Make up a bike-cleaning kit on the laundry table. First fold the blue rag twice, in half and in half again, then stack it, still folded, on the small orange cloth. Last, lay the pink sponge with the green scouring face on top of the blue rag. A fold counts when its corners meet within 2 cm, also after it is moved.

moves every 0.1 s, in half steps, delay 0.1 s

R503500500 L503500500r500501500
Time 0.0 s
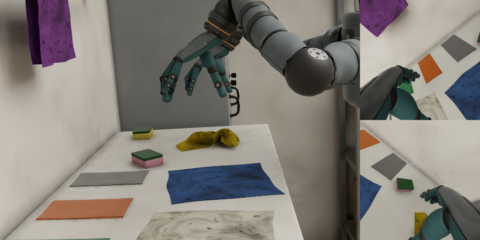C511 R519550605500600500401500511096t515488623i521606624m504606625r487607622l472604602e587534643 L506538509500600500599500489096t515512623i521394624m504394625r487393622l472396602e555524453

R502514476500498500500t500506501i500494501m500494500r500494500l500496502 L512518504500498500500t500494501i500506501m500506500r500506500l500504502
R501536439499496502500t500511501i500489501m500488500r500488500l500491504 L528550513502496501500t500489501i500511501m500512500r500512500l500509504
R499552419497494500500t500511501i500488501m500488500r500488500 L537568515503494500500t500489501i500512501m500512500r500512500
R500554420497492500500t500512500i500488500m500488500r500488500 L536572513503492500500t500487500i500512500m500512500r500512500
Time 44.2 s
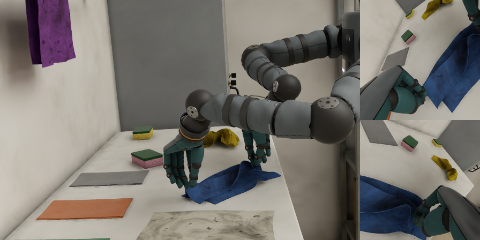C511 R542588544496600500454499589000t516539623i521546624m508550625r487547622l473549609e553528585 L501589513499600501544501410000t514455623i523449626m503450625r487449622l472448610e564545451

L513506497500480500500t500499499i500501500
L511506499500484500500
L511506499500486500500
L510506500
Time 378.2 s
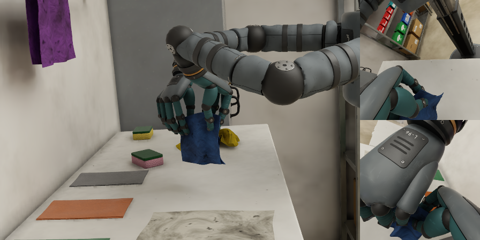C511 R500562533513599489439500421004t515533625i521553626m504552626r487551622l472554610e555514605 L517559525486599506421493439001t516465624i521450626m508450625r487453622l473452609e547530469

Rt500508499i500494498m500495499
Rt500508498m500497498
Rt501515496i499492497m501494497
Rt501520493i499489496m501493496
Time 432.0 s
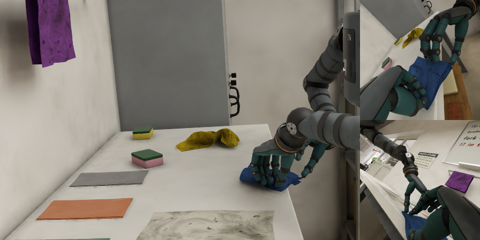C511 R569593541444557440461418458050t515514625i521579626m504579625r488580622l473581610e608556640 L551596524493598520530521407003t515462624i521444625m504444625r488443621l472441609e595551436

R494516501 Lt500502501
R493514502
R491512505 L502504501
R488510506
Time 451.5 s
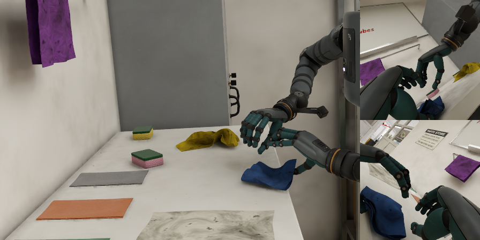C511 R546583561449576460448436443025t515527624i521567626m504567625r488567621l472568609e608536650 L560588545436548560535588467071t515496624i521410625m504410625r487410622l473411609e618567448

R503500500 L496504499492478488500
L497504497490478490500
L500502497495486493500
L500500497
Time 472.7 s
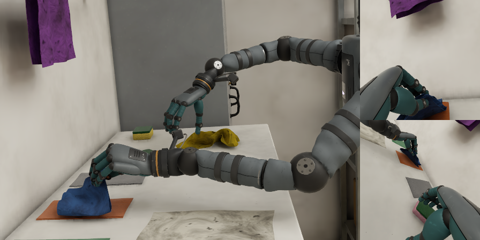C511 R499577601481598490427479436081t515499624i521594626m504595625r488595622l473594607e587526644 L447581517422555531563572530001t516466626i526450626m505449627r487452622l473451610e560577479

hold
L504500501
L513508506490502497500
L521520512481506495500
L523524513478506495500
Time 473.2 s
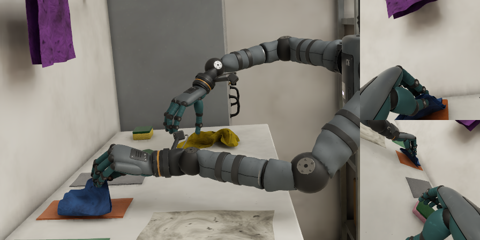C511 R499577601481598490427479436081t515499624i521594626m504595625r488595622l473594607e587526644 L449583519424558529565573523001t516466626i526450626m505449627r487451622l473451610e560577477

L521524512478504495500
L520520511477504497500
L515520510477504500500
L514520511477502502500
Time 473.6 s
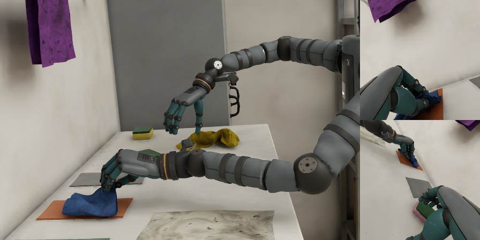C511 R499577601481598490426479436081t515499624i521594626m504595625r488595622l473594607e587526644 L453588521426564521567574510001t516466626i526450626m505449627r487451622l473451610e561577475

L514518509479500504500
L509508505486500501500
L503502500
hold
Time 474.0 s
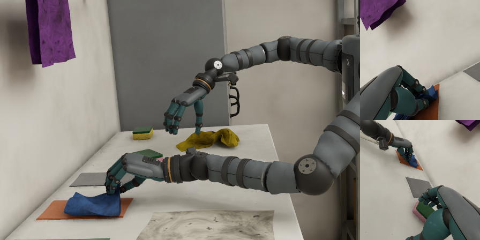C511 R499577601481598490426479436081t515499624i521594626m504595625r488595622l473594607e587526644 L454592522425565513566576500001t516466626i526450626m505449627r487452622l473451610e561577476

hold
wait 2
L504500501497498503500
L505502504495496503500t501481493i495507497m500502497r500496501l498495500
L503500503t500497497i496493500m499489499r499485501l497485501
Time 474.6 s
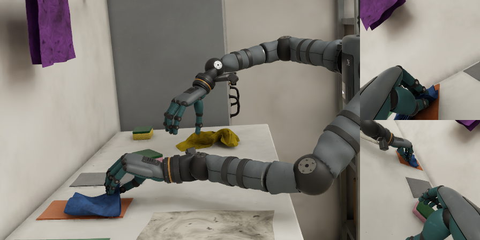C511 R499577601481598490427479436081t515499624i521594626m504595625r488595622l473594607e587526644 L454592523424564512565576500001t516466626i526450626m505449627r487451622l473451610e561578477

L500496500499500502500t500510498i496480500m499483499r499478500l499478501
Lt500514499i499482499m500480500r500481499l500483500
L501496498t500515500i499481499m500486499r502489499
L503494500t500507500i499492499m500494499r502495499l502494499
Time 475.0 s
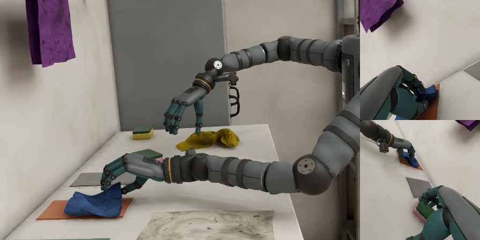C511 R499577601481598490427479436081t515499624i521594626m504595625r488595622l473594607e587526644 L454592523424564510564577499028t515475624i522433625m504431626r486430622l471430610e561578477

L506494499i499497500r501498500
L513494500
L518494500
L523494500
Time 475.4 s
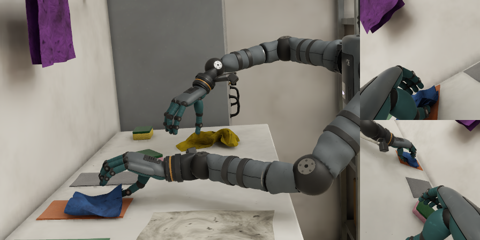C511 R499577601481598490427479436081t515499624i521594626m504595625r488595622l473594607e587526644 L455591523424564510564577499037t515479624i521428625m504427625r488427622l473426610e561578477

L527494501
L530494501
L531492500
L536488501
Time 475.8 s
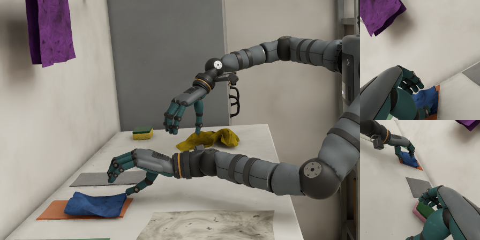C511 R500577601481598490426479436081t515499624i521594626m504595625r488595622l473594607e587526644 L461589524424564510564577499036t515479624i521428625m504427625r488427622l473425610e565579472

L540480499
L544468497
L545456495
L541450494
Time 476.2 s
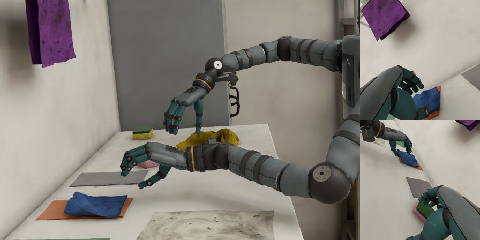C511 R500577601481598490426479436081t515499624i521594626m504595625r488595622l473594607e587526644 L470584524424564510564577499036t515479624i521428625m504427625r488427622l473425610e567579467

L533450494
L518468497
L507490498
L503498500
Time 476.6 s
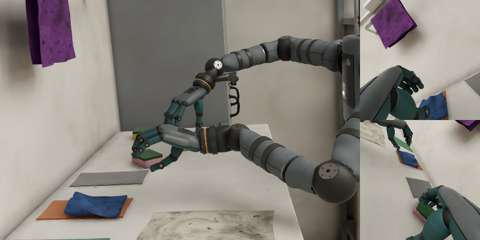C511 R500577601481598490427479436081t515499624i521594626m504595625r488595622l473594607e587526644 L475576523424564510564577499036t515479624i521428625m504427625r488427622l473425610e568577464

hold
hold
L501494498502500501500
L499484502503502505500
L497468507507506513500
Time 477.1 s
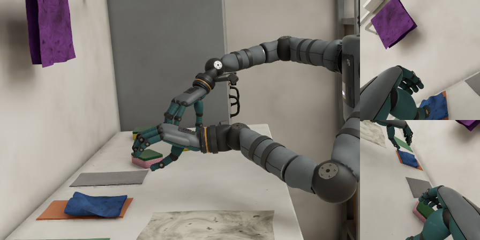C511 R500577601481598490427479435081t515499624i521594626m504595625r488595622l473594607e587526644 L475575523423563511564577500036t515479624i521428625m504427625r488427622l473425610e567577464

L496454512510512519500
L497442516514516521500e492490494
L502430520515520525500e489486491
L509422528516526528500e491484492
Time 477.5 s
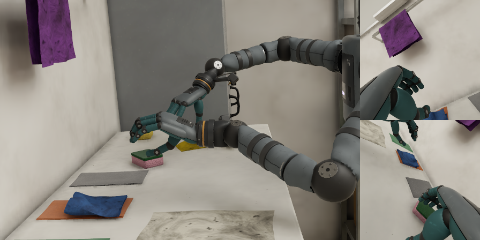C511 R499577601481598490427479436081t515499624i521594626m504595625r488595622l473594607e587526644 L474563527417550524552586501036t515479624i521428625m504427625r488427622l473425610e566575462

L516416534514532530500e491482492
L527416537511538527500e489482491
L536424542508544525500e489480488
L544434544502548523500e489478488
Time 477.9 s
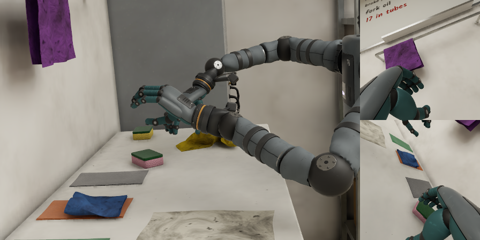C511 R500577601481598490426479436081t515499624i521594626m504595625r488595622l473594607e587526644 L478545536418529550533594499036t515479624i521428625m504427625r488427622l473425610e564571460

L552450544494552513500e492476488
L557470541486552504500e492476488
L558490534478548498500e493478489
L552510524470542489500e493478489
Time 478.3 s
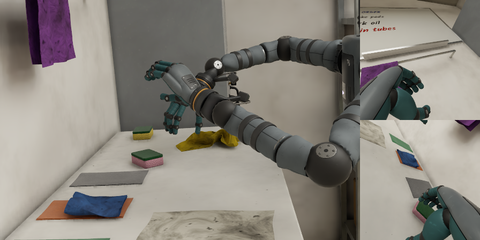C511 R500577601481598490426479436081t515499624i521594626m504595625r488595622l473594607e587526644 L490536547440528575522596482036t515479624i521428625m504427625r488427622l473425610e563565456

L544526510462534480500e493476489
L532544492457522470500e494474488
L522550476455510466500e496472486
L512552460454498465500e497474487
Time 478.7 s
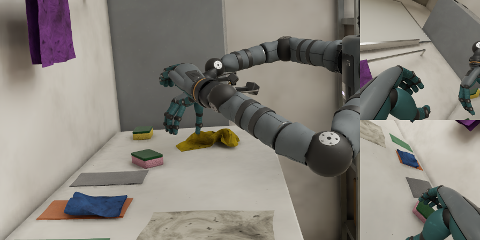C511 R499577601481598490426479436081t515499624i521594626m504595625r488595622l473594607e587526644 L499544547464558573530581450036t515479624i521428625m504427625r488427622l473425610e562558452

L503550443455484463500e500476487
L494546428458472463500e501474486
L488536416461464466500e500472487
L486526409466456469500e500472487
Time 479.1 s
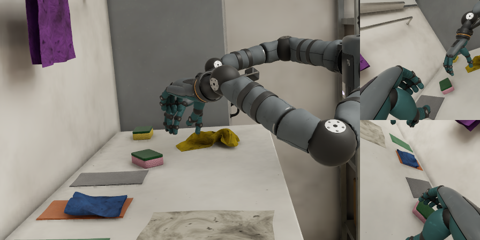C511 R499577600481598490427479436081t515499624i521594626m504595625r488595622l473594607e587526644 L498556533476586544557549435036t515479624i521428625m504428625r488427622l473425610e563552448

L485516408470450476500e500478490
L486508409477448481500e501480493
L490498414481450485500e501480493
L495494421486454489500e501486496
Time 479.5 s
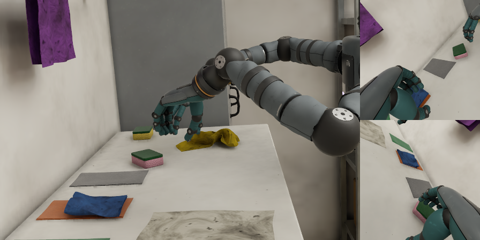C511 R499577600481598490427479435081t515499624i521594626m504595625r488595622l473594607e587526644 L495560511481597517586525455036t515479624i521428625m504428625r488427622l473425610e564547445

L496490429491458492500
L498490442493462497500
L501492454494470498500
L502492468496480499500
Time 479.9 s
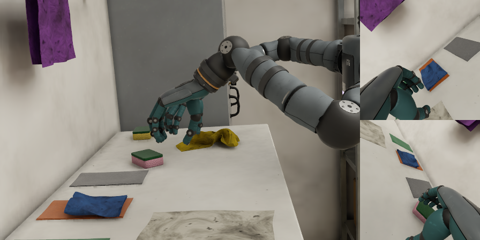C511 R499577600481598490426479436081t515499624i521594626m504595625r488595622l473594607e587526644 L493558496482598505597518482036t515479624i521428625m504428625r488427622l473425610e565545443

L503496484498490499500
L502498494498496499500
hold
hold
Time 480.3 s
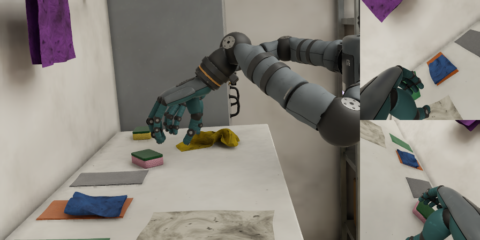C511 R499577600481598490426479436081t515499624i521594626m504595625r488595622l473594607e587526644 L493557493483599502598517489036t515479624i521428625m504428625r488427622l473425610e565545443

hold
hold
L503500503
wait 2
L502500501
